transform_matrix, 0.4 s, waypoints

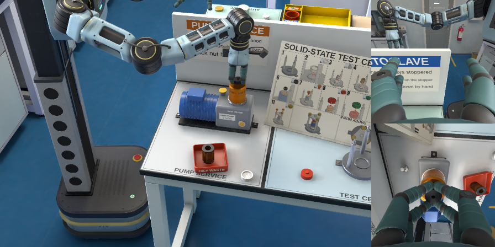R 594 -250 999, -1 0 -100, -15 -99 0, 0, tips 19 -6 129, 19 8 129, -19 7 129, -19 -7 129. L 440 110 1094, -22 -97 -11, -98 22 -1, 112, tips 19 66 131, 19 -66 131, -19 -66 131, -19 66 131. Base. Camera 503 -1634 2050, -5 74 -67, 100 3 -5
right matrix: 0.988 -0.154 -0.009 0.594 -0.154 -0.988 0.001 -0.250 -0.009 0.001 -1.000 0.999; gripper: 0.000; thumb: 0.019 -0.006 0.129; index: 0.019 0.008 0.129; middle: -0.019 0.007 0.129; ring: -0.019 -0.007 0.129
left matrix: -0.029 -0.976 -0.217 0.440 -0.102 0.219 -0.970 0.110 0.994 -0.006 -0.106 1.094; gripper: 0.112; thumb: 0.019 0.066 0.131; index: 0.019 -0.066 0.131; middle: -0.019 -0.066 0.131; ring: -0.019 0.066 0.131
base: 0.000 0.000 0.000

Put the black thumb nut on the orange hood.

right matrix: 0.410 -0.912 -0.009 0.593 -0.912 -0.410 0.002 -0.250 -0.005 0.007 -1.000 0.998; thumb: 0.018 0.005 0.123; index: 0.019 -0.009 0.119; middle: -0.019 -0.011 0.120; ring: -0.019 0.010 0.119
left matrix: -0.030 -0.976 -0.217 0.440 -0.103 0.219 -0.970 0.110 0.994 -0.006 -0.107 1.094
